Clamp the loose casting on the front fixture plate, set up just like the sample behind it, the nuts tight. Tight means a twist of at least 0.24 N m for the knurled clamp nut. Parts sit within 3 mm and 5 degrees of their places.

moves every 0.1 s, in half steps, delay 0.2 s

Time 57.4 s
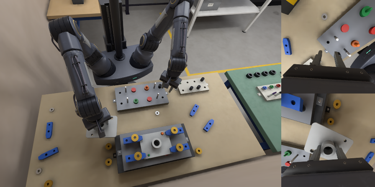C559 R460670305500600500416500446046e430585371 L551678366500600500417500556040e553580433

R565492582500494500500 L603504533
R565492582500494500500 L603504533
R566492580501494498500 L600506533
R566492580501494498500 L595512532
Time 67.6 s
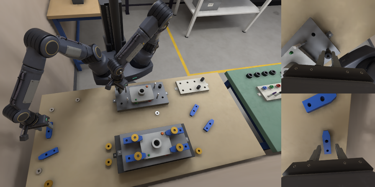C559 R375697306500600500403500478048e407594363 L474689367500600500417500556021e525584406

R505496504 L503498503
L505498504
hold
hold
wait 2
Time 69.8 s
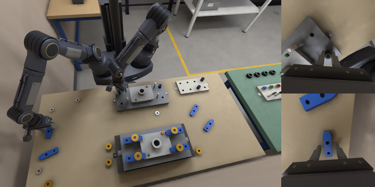C559 R376701306500600500402500479048e407595361 L475694367500600500417500556021e523586404

R502492501
hold
hold
hold
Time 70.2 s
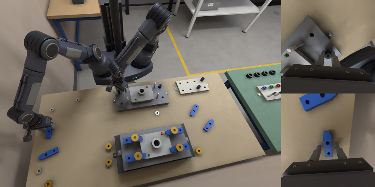C559 R376701306500600500402500479048e407595361 L475694367500600500417500556021e523586404

hold
R500504503 L500498503500500500513
R500510503498500499460
R500508503498500499460
R502502501500500500460
R503498503500500500460 L503500503
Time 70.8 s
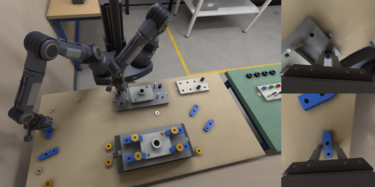C559 R376703306500600500402500479047e406596361 L475694367500600500417500556027e523586404

hold
hold
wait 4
R509480508500498500500 L500480503
R521462515500494500500 L502462501
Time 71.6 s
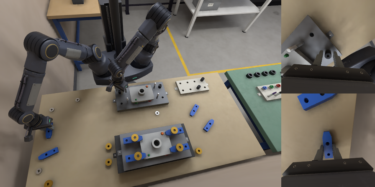C559 R376703306500600500402500479028e406596361 L475694367500600500417500556034e523586404

R546456530499482502500 L506446502
R568460543499470502500 L514440501500500500514
R583464550500462500500 L542436493
R585470551501462498500 L573446487
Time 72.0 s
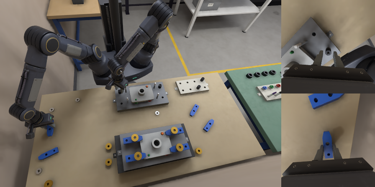C559 R381697309500600500404500472028e408591366 L475687367500600500417500556034e526584407

R586474553500464500500 L592466485500502500500
R588476554500464500500 L602484483
R586476556501462498500 L605496483
R586476556501462498500 L608502482
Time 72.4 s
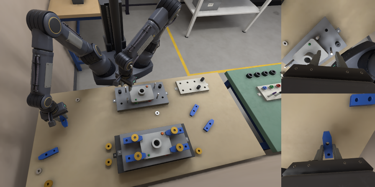C559 R400691320500600499415500447028e409582380 L489676364500600500418500557048e536581416

R588478554500464500500 L606504481
R586478553500464500500 L606504481
R583478553500464500500 L603502481500502500500
R585476554501462498500 L603502481
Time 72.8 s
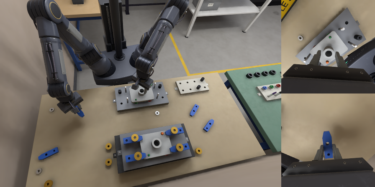C559 R419687331500600500434500425028e408579392 L512676359500600500418500557048e545581421

R588476554501462498500 L606504481
R586478553500464500500 L605502483498500499500
R586478556500462500500 L606502481
R588476554501462498500 L606502481
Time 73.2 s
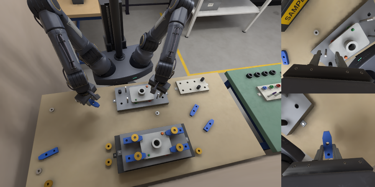C559 R438682342500600500458500409028e406578398 L535677355499600500418499558048e552583423

R586478553501464498500 L603504481
R585478551501464498500 L602504480
R586480556501462498500 L606504481498502499500
R586484553501464498500 L605504483
